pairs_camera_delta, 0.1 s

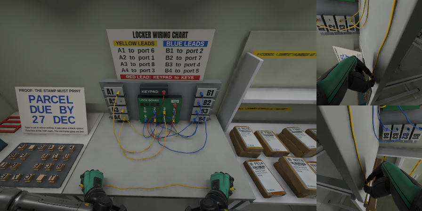R 291 344 516, 77 48 42, 2 -67 74, 2, tips 15 33 125, 16 57 126, 7 44 70, -10 40 62, -22 39 56. L -306 337 525, -77 46 44, -2 67 -74, 2, tips 15 -34 124, 16 -58 126, 7 -44 69, -10 -41 61, -22 -40 55. Base. Head 0 36. Camera 609, 0 -78 -63

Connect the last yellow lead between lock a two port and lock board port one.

R: position x=-9 y=-20 z=-14 rotation rx=+0.0 ry=-1.9 rz=-1.6 grip=-2 thumb thumb_x=+1 thumb_y=+6 thumb_z=-1 index index_x=+1 index_y=-6 index_z=-2 middle middle_x=+0 middle_y=+0 middle_z=-2 ring ring_x=+0 ring_y=+0 ring_z=+0 little little_x=+0 little_y=+1 little_z=-1 | L: position x=+5 y=-17 z=-13 rotation rx=-0.5 ry=+2.4 rz=+2.6 grip=-2 thumb thumb_x=+1 thumb_y=-5 thumb_z=-2 index index_x=+1 index_y=+6 index_z=-2 middle middle_x=+0 middle_y=+0 middle_z=+0 ring ring_x=+0 ring_y=+0 ring_z=+0 little little_x=+0 little_y=+0 little_z=+0 | base forward=+0 left=+0 turn_left=+0.0 | head pan=+0.1 tilt=+0.0
